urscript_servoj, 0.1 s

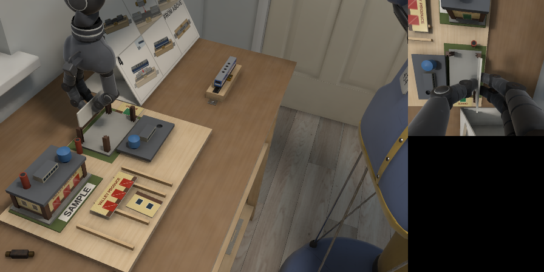R joints 134 8 -144 98 -40 34 -166, 818 -50 90, 6 -2 -100, 95 -31 6, 0, tips 0 -6 176, 15 14 178, -15 14 177. Torso joints 499. Camera 562 670 667, 0 -74 -67, -100 -6 6
servoj([2.3399, 0.1321, -2.5148, 1.7116, -0.7003, 0.5906, -2.9027])
rq_move(255)
set_thumb([0.000, -0.006, 0.176])
set_index([0.015, 0.014, 0.178])
set_middle([-0.015, 0.014, 0.177])
set_torso([0.499])

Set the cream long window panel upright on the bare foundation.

servoj([2.3372, 0.1322, -2.5153, 1.7121, -0.6992, 0.5880, -2.9026])
set_thumb([0.000, 0.010, 0.167])
set_index([0.015, -0.001, 0.172])
set_middle([-0.015, 0.001, 0.172])
